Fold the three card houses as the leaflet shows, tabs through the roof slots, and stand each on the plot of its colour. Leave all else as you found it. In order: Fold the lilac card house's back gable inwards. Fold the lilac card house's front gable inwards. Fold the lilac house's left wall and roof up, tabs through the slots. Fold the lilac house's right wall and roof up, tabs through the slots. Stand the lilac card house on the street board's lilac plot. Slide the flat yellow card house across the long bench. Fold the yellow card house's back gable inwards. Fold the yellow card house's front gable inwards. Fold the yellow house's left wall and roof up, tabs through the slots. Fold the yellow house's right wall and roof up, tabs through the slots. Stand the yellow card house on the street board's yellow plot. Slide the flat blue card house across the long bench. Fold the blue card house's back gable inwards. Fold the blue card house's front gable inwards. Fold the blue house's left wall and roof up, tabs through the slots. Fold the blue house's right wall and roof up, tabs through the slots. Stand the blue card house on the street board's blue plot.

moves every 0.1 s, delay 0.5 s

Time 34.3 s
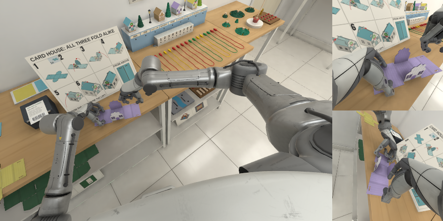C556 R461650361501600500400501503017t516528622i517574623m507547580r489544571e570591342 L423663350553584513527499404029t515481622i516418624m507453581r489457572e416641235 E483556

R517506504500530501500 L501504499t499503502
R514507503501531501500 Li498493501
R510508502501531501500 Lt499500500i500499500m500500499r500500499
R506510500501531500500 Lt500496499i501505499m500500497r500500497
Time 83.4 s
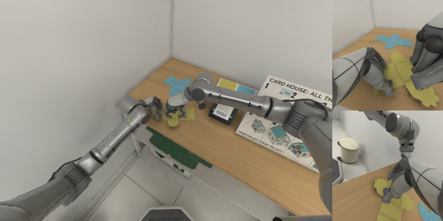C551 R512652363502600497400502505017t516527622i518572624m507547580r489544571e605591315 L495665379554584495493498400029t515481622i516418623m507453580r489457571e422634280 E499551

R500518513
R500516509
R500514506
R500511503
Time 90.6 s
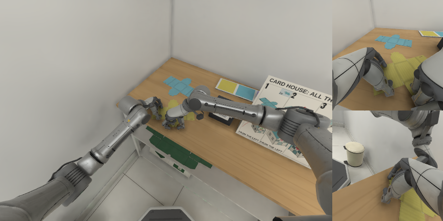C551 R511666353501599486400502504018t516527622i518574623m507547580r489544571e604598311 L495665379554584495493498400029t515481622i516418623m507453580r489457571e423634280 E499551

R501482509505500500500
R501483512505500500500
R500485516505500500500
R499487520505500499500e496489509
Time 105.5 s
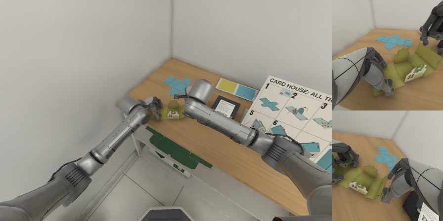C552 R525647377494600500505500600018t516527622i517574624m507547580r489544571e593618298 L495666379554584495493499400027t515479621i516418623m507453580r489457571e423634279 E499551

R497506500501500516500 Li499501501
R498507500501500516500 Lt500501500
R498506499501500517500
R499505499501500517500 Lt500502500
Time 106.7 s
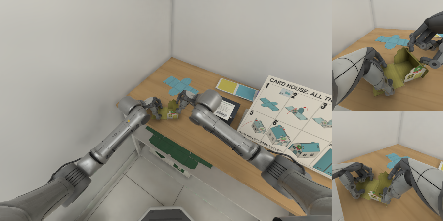C552 R515652377444583503505500600017t516527622i518573623m507547580r489544571e596628282 L495665379554584496493499400026t515478622i516419623m507453580r489457571e422634279 E499551

R505504499500500507500 L500506497
R508506499500500506500 L500502497t499505502
R508507499i499502501 L499497497498500501500
R504504499 L496494497500500506500
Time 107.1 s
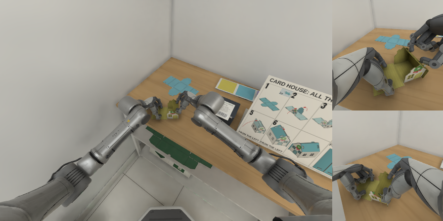C552 R515652377442581504505499600017t516527622i518573623m507547580r489544571e597629281 L495665379554584495493499400026t515479622i517419623m507453580r489457571e422634279 E499551

R501501499 L492492498501499513500t500500499
Ri500499499 L489491499502499518500t501498499i500500499
L489493499503499520500i500500498
L493495500502499514500
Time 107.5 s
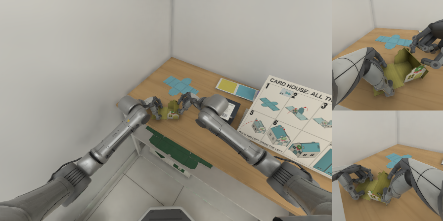C552 R518654377436577503505500600017t516528623i517575624m507547580r489544571e600629278 L495665378554584495493498400031t514483623i516418625m507453580r489457571e422634279 E499551

Li500500499
hold
hold
hold
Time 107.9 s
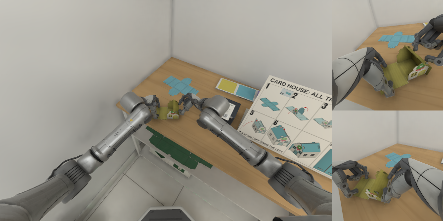C552 R519654377436577503505500600017t516528623i517575624m507547580r489544571e600629277 L490662378532595498495500400030t514482623i516418624m507453580r489457571e422632282 E499551

hold
R499499498
R499498498 L501500499
hold
R500499499
hold
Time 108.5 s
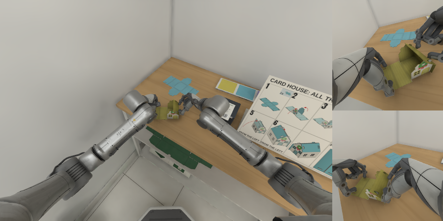C552 R519654377436577503505500600017t516528623i517574624m507547580r489544571e600629277 L489662378528596499495500400030t514481623i516418623m507453580r489457571e423632283 E499551

hold
R499500499500499500500 L493499499500500505500t500497499i500503500
R498500500500498500500 L486499499501500510500t501496499i501505500
L484499499501500512500t501496500
L484500499500499513500i500505500
L484500499500499513500t500497500i500504500
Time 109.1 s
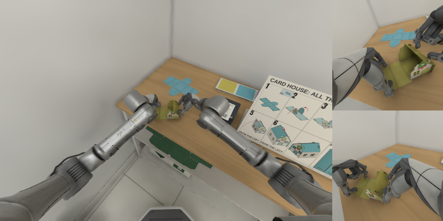C552 R518654376436577503505500600017t516528623i517574624m507547580r489544571e600629277 L490662378528596499495500400030t514481623i516418623m507453580r489457571e423632283 E499551

L485501499501499513500t500496500
L493505499501500513500t500500499i500501500
L502509499500500512500t500496499i501505499m500500499r500500499
L506509499500500508500t500499500i500501500m500499500r499500500
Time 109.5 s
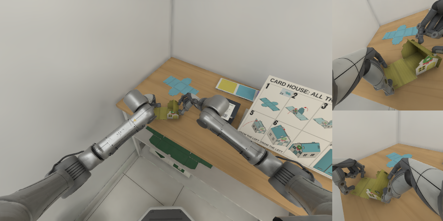C552 R518654377436577502503500600017t516528623i517574624m507547580r489544571e601628278 L484662378514599499496500400024t515478622i517422623m507453580r489457571e421630285 E499551

L507506499t500498500i500502499m500499500r499500500
L507502499t500499501i499498501m500500501r500500501e504498504
L508501498i499497501
L505499499i499497502
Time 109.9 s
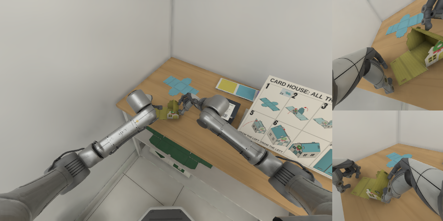C552 R518654377436577502503500600017t516528623i517574624m507547580r489544571e601628278 L479664378495600500497500400019t516475622i517425623m507453580r489457571e423629287 E499551

L503497499
Rt500499499 L502492499500500497500i500497501
L502486499500500494500
L504480499499500491500
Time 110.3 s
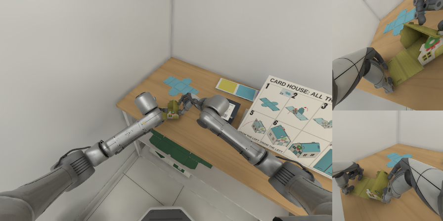C552 R518654377436577502503500600017t516528623i517574624m507547580r489544571e601628278 L481666378489599501497500400016t516473622i518428623m507453580r489457571e425629289 E499551

L507478498499500491500i500499500
L510477498500500492500
L514478499500500494500
L517480499i500501500
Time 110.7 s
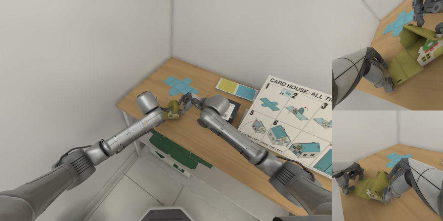C552 R518654377436577502504500600017t516527622i517574623m507547580r489544571e601628278 L482664378492600501497500400017t516473623i517425624m507453580r489457572e425629289 E499551

Ri500501501 L519482498
L521484498i500501500e514494512
L523487498t500500499i500501500e514493512
L524492498e511491513
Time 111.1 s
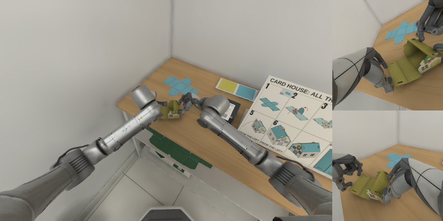C552 R518654377436577502504500600018t516527622i517574623m507547580r489544571e601628278 L486655378504600500497500400018t516473622i517424624m507453580r489457572e426628290 E499551

L522495499500500499500i500502500e506489514
L516502499500500497500e502494508
L510507499500500495500t500500501e497498502
L506507499500500492500e494502497
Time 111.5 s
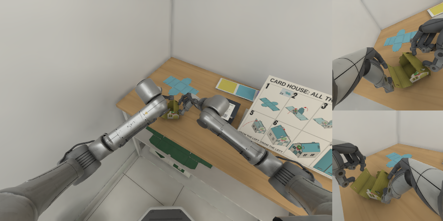C552 R518654377436577502504500600018t516527622i517574624m507547580r489544571e601628278 L494648377505600500497500400017t516473622i517425624m507453580r489457572e432626294 E499551

L505505499500501489500i500499500
L503505498500500488500
L502506498500500487500
Ri499500500 L501506499500500487500
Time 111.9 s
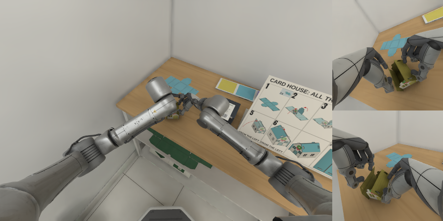C552 R518654377436577502503500600018t516527622i518575624m507547580r489544571e600628278 L503648377507600500497500400017t516473622i517426624m507453580r489457572e433623297 E499551

L500505499499500488500
L500505499499500488500
Ri500499500 L500506499500500489500
L501506498500500493500
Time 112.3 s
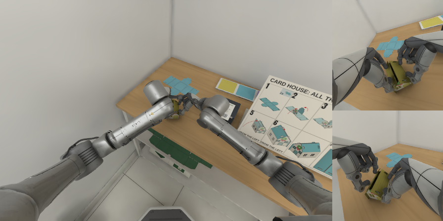C552 R518654377436577502503500600018t516527622i518575624m507547580r489544571e601628278 L506650377523597499497500400017t516473623i517426624m507453580r489457572e430626293 E499551

R500499499 L501504498
R503494499 L499499499
R506489499 L496493499
R505486499 L495487499
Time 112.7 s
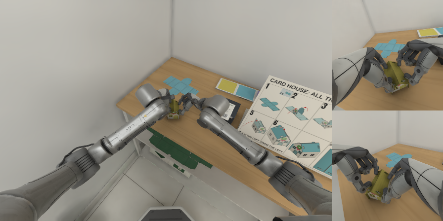C552 R518654377436577502504500600018t516527622i517575624m507547580r489544571e601628278 L507651377540592499497500400017t516473622i518426623m507453580r489456572e428630288 E499551

R501486498 L496485498
R500490499 L498490498
hold
hold
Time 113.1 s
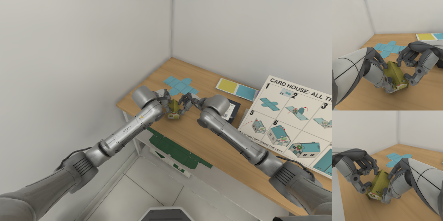C552 R519652376436577502504500600018t516527622i517574624m507547580r489544571e602627278 L506651377544590499497500400017t516473623i517425624m507453580r489456572e427630287 E499551

hold
R499489499500500499500t500498501i500502500 L491488494500500501500
R497481498500500497500t499495501i499506500 L480478487500500502500e481495501
R493483499500500491500t499492501i499509500 L464478479500500503500
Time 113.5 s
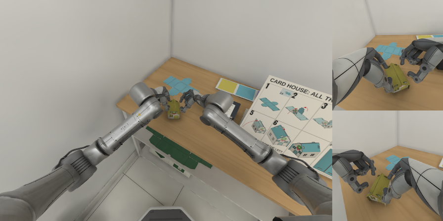C552 R520648377436577502504500600018t516527622i517574624m507547580r489544571e603626279 L505647377544590499497500400017t516473623i517425624m507453580r489457572e426629288 E499551

R489490500499501485500t498490504i499510504 L451482472500500505500
R486493500499501481500t498488507i500511507 L445485468500500505500
R486495500499501480500t497485510i500507509 L445486467499500506500
R486496499499502479500i500510507 L446485467499500506500
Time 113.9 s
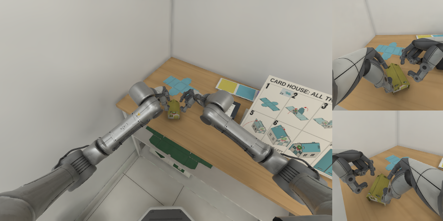C552 R520645376437577502504500600019t516526622i517575624m507547580r489544571e603625280 L502643375543590499497500400017t516473623i517425624m507453580r489456572e422628288 E499551

R487497499499502479500t498489504i500511504e477486531 L447485468499500506500
R487497500499501480500i500512502 L449486469499500506500
R488499500499501481500t499492500i500510500 L453487472499500505500e460484476
R492507499499500488500t499494500i500506500 L466491479499500504500
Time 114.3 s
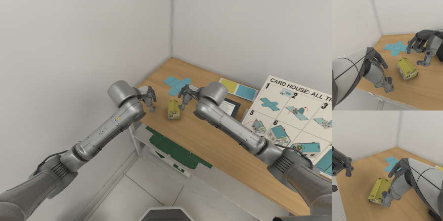C552 R517642377455589502505500600039t513513628i516589630m507547580r489544571e598621291 L482636364537593500498501400017t516473623i517425624m507453580r489456572e405628279 E499551

R497517499 L479494487
R501521500500500499500 L491497493
R502520500
R501514499
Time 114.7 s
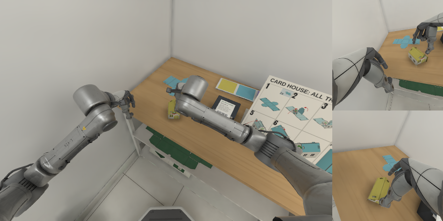C552 R512641377484599502508500600058t510501634i516603635m507547580r489544571e588616303 L460630350529596500498501400017t516473623i517425624m507453580r489456572e388623267 E499551

R501509498 L500499499500500501500
hold
hold
hold
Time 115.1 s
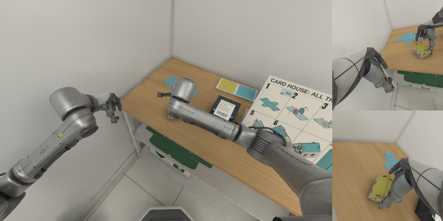C552 R511649377492600501508500600066t510495634i516607635m507547580r489544571e586618302 L452628346527596500498500400017t516473623i517425624m507453580r489456572e383621263 E499551

hold
hold
L501499500
R501499499
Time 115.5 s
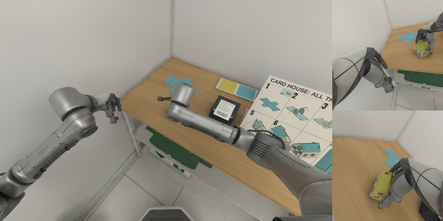C552 R511652377492600501508500600066t510495634i516607635m507547580r489544571e586619301 L451628346526597500498500400017t516473623i517425624m507453580r489456572e383621264 E499551

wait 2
Rt500503500i500496500
Rt501506500i500492500
Rt501509500i500490500
Rt502510499i500490498
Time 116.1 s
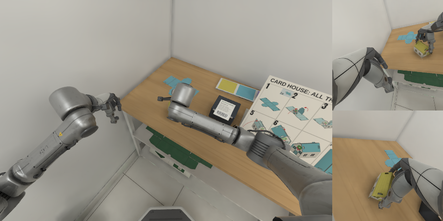C552 R512652377492600501508500600065t510495634i516607635m507547580r489544571e586619301 L451628346526597499498500400017t516473623i517425624m507453580r489456572e383621264 E499551

Rt502510495
Rt500502500i500498501
Rt499501502i501496502m500500497r500500497
Rt498500503
Rt500510500i500489496m500500496r500500497
Rt501512499i500490496m500500497r500500497
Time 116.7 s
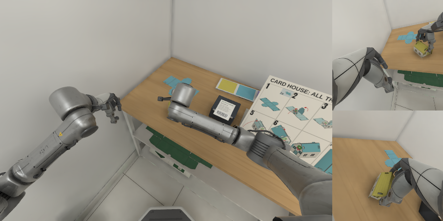C552 R512652377492600501508500600050t511505633i516595634m507547580r489544571e586619301 L451628346526597499498500400017t516473623i517425624m507453580r489456572e383621264 E499551

Rt501511500m500500497r500500497
Rt500508500m500500497r500500497
Rt499507500m500500497r500501497
Rt499507500m500500497
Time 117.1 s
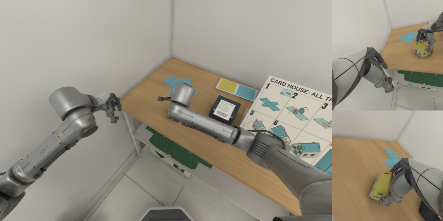C552 R512652377492600501508500600051t511503634i517595635m507547577r489544569e586619301 L451628346526597499498500400017t516473623i517425624m507453580r489456572e383621264 E499551

Rt499507500m500501498r500501498
Rt499507500
Rt499507500
R510491505500502500500t499507500
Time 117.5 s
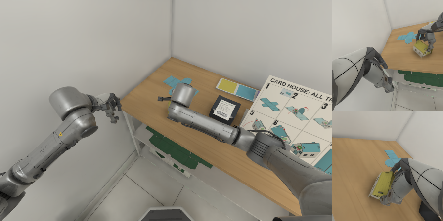C552 R512652377492600501508500600046t512508633i516593632m507547574r489544565e586619301 L451628346526597499498500400017t516473623i517425624m507453580r489456572e383621264 E499551

R526477515500506500500t499507500e512487509
R541476524500509500500t499507500e518483510 L502498499
R551486530500510500500t499507500e520485505
R556495533500510500500t499507500e519487503 L501499499
R556498533500510500500t498507500e517488503
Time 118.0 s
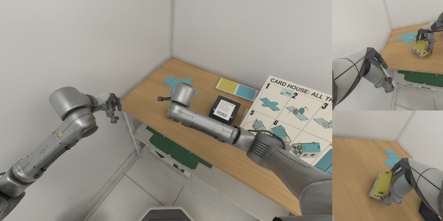C552 R512652377492600501508500600046t512508633i516593632m507548571r489545563e586618301 L451628346526597499498500400017t516473623i517425624m507453580r489456572e383621264 E499551

R556499533500509500500t498506500e515487504
R556499533501509500500t498506500e512486505
R556498533501510500500t498507500e509486507
R556498533501510500500t498507500e506485509
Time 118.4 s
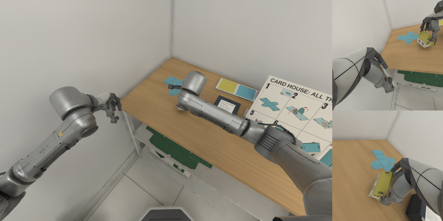C552 R530645389492600502521500598046t512508633i516593632m507548571r489545563e595612304 L452628346526597499498500400017t516473623i517425624m507453580r489456572e383621264 E499551

R555499533501510499500t498507500e503484511
R555498533501509499500t498507500
R553499531501509499500t498507500
R548501528502509500500t498507500
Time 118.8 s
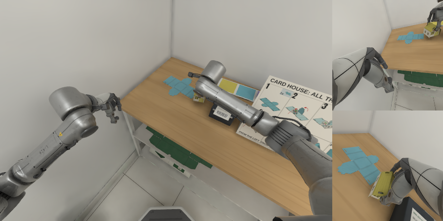C552 R555645404492600502535501594046t512508633i516593632m507548571r489545563e601606306 L452628346526597499498500400017t516473623i517425624m507453580r489456572e383621264 E499551

R539504523502507500500t498507500
R529507517501505499500t498507500
R519509511501504499500t498507500
R512510507501503499500t498507500
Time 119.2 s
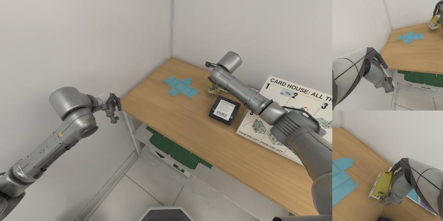C552 R579644419492600503548501588046t512508633i516593632m507548571r489545563e601598311 L452628346526597499498500400017t516473623i517425624m507453580r489456572e383621264 E499551

R507510503501502499500t498507500
R503507501501502499500t498507500
R501503500t498507500
R500500499t498507500
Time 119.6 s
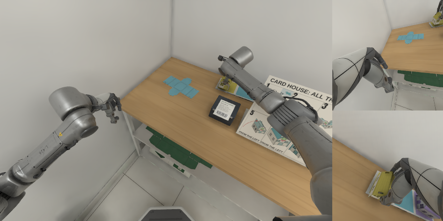C552 R594647428492600504556501583046t512508633i516593632m507548571r489545563e596594316 L451628346526597500498500400017t516473623i517425624m507453580r489456572e383621264 E499551

Rt498507500
Rt498507500
Rt498507500
Rt498507500
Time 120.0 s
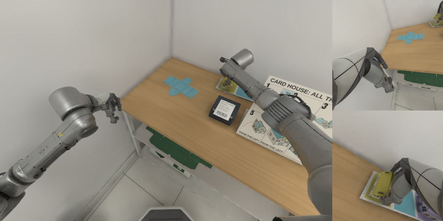C552 R597651430492600505559500581046t512508633i516593632m507548571r489545563e593594318 L451628346526597499498500400017t516473623i517425624m507453580r489456572e383621264 E499551

Rt498507500
R499500498t498507500
Rt498507500
Rt498507500
Rt498507500
Rt498507500
Rt499505500i501494500
Rt499502500i500498500
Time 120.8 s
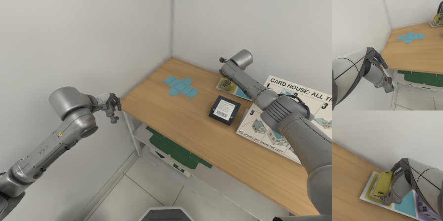C552 R597651430493600505559500581047t512508633i517593632m507548571r489545563e593594318 L452628346526597499498500400017t516473623i517425624m507453580r489456572e383621264 E499551

Rt500500501i500500501
Rt500499501i500501501
Rt500499501i500501502
hold
Rt500498500i500502502
Rt499494500i500507502m500499503r500499502
Rt498490500i500510502m500499506r500499505
Rt498488499i500512500m500500506r500499506
Rt499494500i500505500m500500505r500499506
Rt500499500i500499500m500500503
Rt500503500m500500502
Rt500502500m500500502
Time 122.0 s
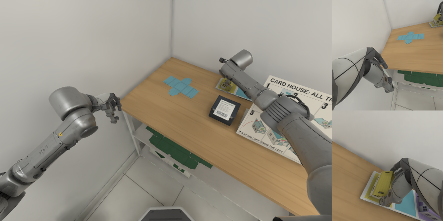C552 R597651430493600505559500581060t510499634i516604636m507547574r489544565e593594318 L451628346526597499498500400017t516473623i517425624m507453580r489456572e383621264 E499551

Rt500506501i500495501m500500499r500501499
Rt500501500i500501500m500500501r500500501
Rt500499500i500501500
hold
